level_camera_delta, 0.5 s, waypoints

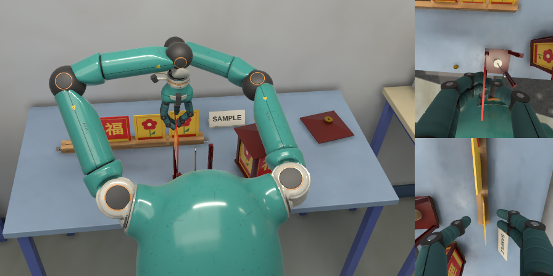R -77 1067 1316, 0 100 0, -13 0 99, 46, tips 0 -32 145, 12 30 147, -12 31 147. L -64 935 1069, -5 100 -1, 99 6 14, 0, tips 0 8 145, 12 -6 146, -12 -6 146. Base. Camera 1241, 2 68 73, 100 -3 0

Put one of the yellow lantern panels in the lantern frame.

R500531500500500500483t500508500i500491500m500490499 L500521500500501498500t500477485i500518490m500518490 B500500500
